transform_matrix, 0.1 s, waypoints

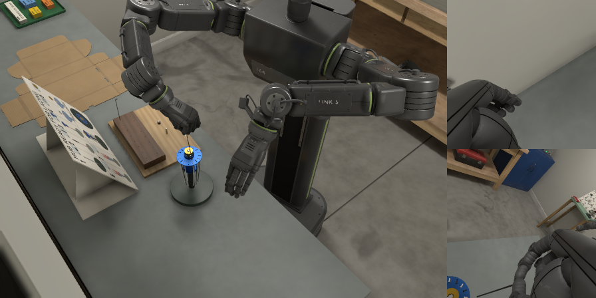R 497 -52 319, 0 0 -100, -40 92 0, 0, tips 15 32 90, 17 42 91, 5 38 53, -8 36 47, -18 35 43. L 547 161 346, 0 0 -100, -100 0 0, 81, tips 13 10 103, 18 -89 104, 3 -90 105, -11 -90 102, -24 -88 86. Base. Camera 1061 493 1155, -52 -39 -76, -60 80 0
right matrix: -0.918 -0.397 -0.002 0.497 -0.397 0.918 -0.001 -0.052 0.002 0.000 -1.000 0.319; gripper: 0.000; thumb: 0.015 0.032 0.090; index: 0.017 0.042 0.091; middle: 0.005 0.038 0.053; ring: -0.008 0.036 0.047; little: -0.018 0.035 0.043
left matrix: 0.002 -1.000 -0.003 0.547 -1.000 -0.002 0.000 0.161 0.000 0.003 -1.000 0.346; gripper: 0.081; thumb: 0.013 0.010 0.103; index: 0.018 -0.089 0.104; middle: 0.003 -0.090 0.105; ring: -0.011 -0.090 0.102; little: -0.024 -0.088 0.086
base: 0.000 0.000 0.000

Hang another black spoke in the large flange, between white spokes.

right matrix: -0.918 -0.396 0.004 0.497 -0.396 0.918 0.003 -0.052 -0.005 0.002 -1.000 0.310; thumb: 0.017 0.041 0.085; index: 0.017 0.035 0.086; middle: 0.005 0.037 0.055; little: -0.018 0.034 0.043
left matrix: 0.001 -1.000 -0.002 0.546 -1.000 -0.001 0.001 0.160 -0.001 0.002 -1.000 0.346
